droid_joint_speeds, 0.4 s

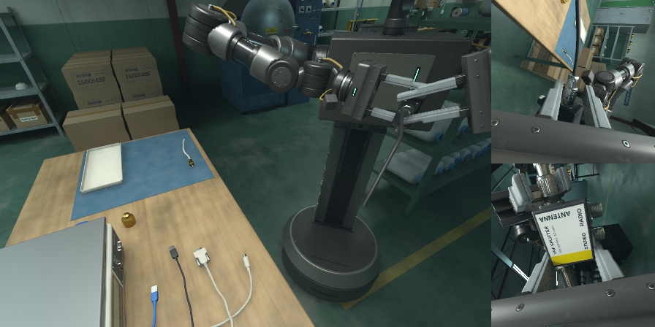R joints -63 140 59 139 18 -24 0, 441 6 340, 35 93 -8, 7 -11 -99, 55. L joints 101 29 -78 95 -40 36 -14, 520 -23 359, -15 -89 -43, -25 -39 89, 29. Torso joints 699. Camera 961 -152 513, -77 -29 -57, -34 94 -3

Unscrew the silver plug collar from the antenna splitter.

[0.00, 0.00, 0.00, 0.00, 0.00, 0.00, 0.00, 0.59, -1.39, -0.16, 0.66, -0.04, 1.26, 0.31, 0.14, 0.73, 0.001]
